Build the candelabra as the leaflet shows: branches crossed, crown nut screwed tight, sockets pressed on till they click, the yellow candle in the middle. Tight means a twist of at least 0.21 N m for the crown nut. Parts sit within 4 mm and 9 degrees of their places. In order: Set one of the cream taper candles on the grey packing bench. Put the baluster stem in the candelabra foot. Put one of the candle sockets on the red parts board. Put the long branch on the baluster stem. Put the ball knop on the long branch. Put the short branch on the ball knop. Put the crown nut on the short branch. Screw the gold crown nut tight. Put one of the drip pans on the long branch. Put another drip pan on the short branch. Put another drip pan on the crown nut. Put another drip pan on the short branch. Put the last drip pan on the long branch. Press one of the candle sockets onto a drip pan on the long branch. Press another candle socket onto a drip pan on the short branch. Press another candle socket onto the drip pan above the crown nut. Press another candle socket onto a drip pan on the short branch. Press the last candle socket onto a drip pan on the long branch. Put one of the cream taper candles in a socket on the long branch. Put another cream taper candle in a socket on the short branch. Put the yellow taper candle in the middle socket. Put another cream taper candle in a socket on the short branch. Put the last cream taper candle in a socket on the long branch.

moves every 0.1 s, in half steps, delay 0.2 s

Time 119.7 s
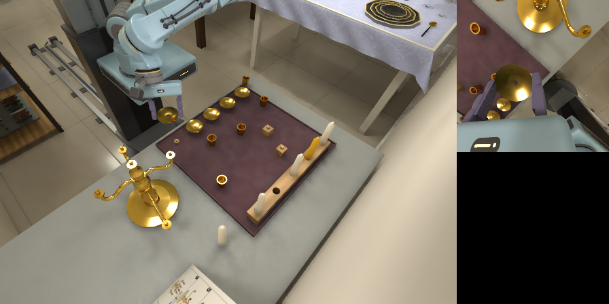C555 R456623366506590457401500486060e503574453

R507432419500492500500e464468443
R507454413498492499500e463480435
R507472415498492499500e467492434
R505488436
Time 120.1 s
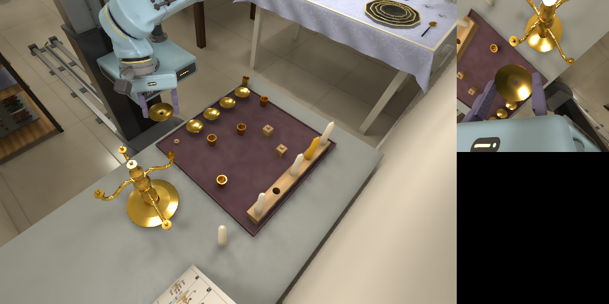C555 R458608349508590457402500482060e495567441

R504498455500496500500
R506502455498496499500
R505506442499494497500
R506516423501492498500
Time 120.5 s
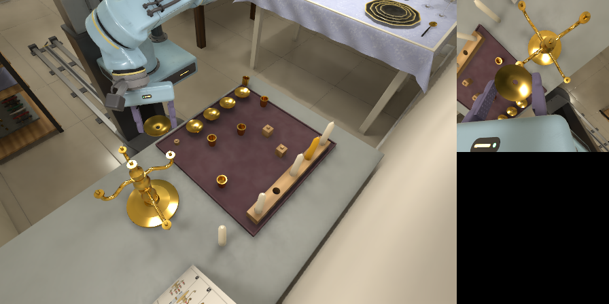C555 R459607336509590457402499478060e490567431

R508526407500490500500
R508544405500492500500
R506556410498494499500e470556422
R506568423498496499500
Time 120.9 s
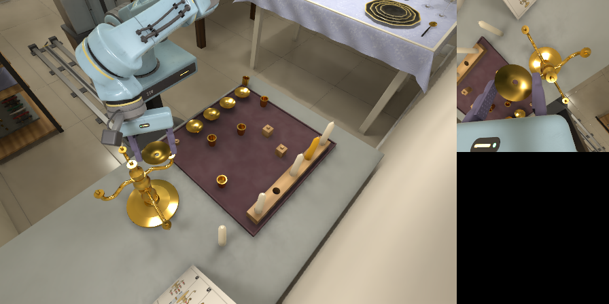C555 R460612317512590459404500473060e482573415

R507574436
R503560458498498499500
R501542475
R502520490500498500500
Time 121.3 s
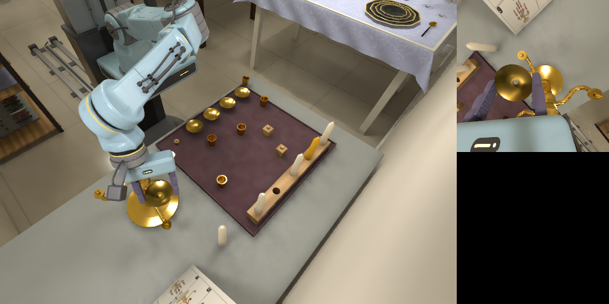C555 R461626303513590458404500471060e477584403

hold
hold
R500500500
hold
hold
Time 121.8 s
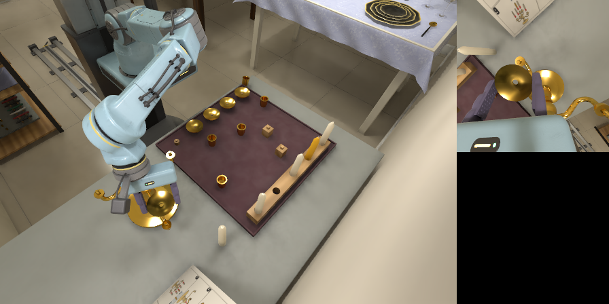C555 R461629302513590458405500470060e477586401

hold
R503510486
R507522471
R506528466
R505524474497500501500
R503522486
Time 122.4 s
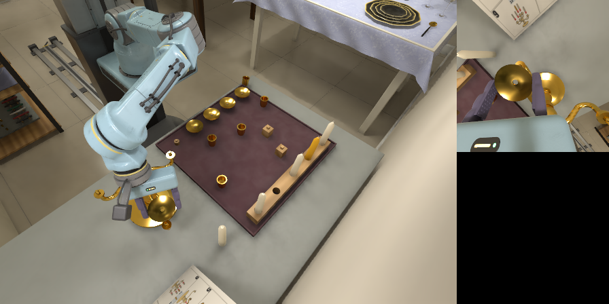C555 R462632297513590459405500470060e474590398

R502520494
R501518498
R500518500
R500518500
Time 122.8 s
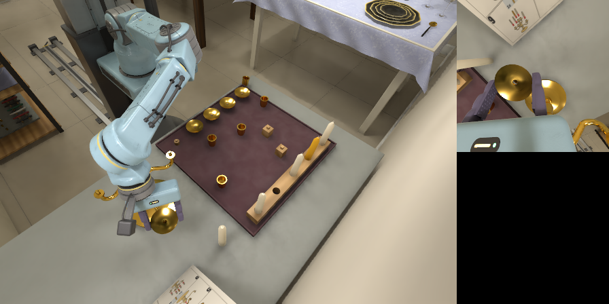C555 R463637295512590457405499470060e473593396

R500516500
hold
hold
R500502500
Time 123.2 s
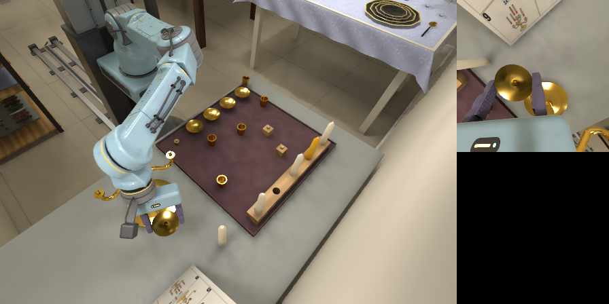C555 R463640295513590457405499470060e474595396

hold
R500502500500500500514
hold
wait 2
R497498501
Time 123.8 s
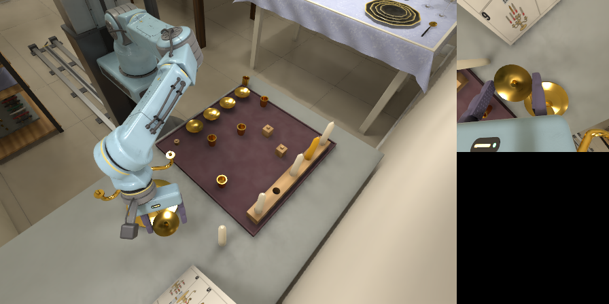C555 R463641295513590457405499470072e474595396

R494486504
R491470512
R490450526e511468521
R493432542e520456533
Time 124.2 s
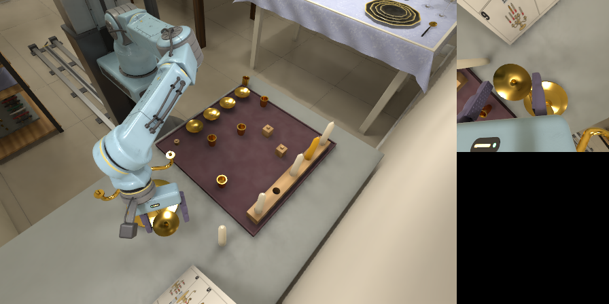C555 R462639295513590457405499470072e474592397

R497424559500502500500
R502428569500504500500
R507436578502504501500
R507444584502504501500
